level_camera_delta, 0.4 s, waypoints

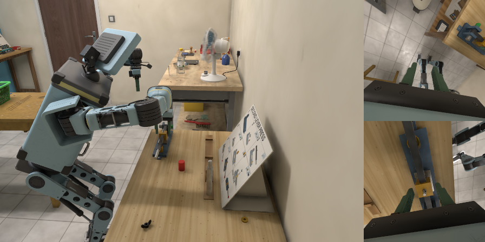R -107 657 1254, 1 100 0, -100 1 9, 55. L -276 522 1563, 3 98 -19, 17 -19 -97, 39. Base. Camera 732, 0 43 90, 100 1 0

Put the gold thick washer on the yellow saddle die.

R515462450505509496484 L500500500 B500500500
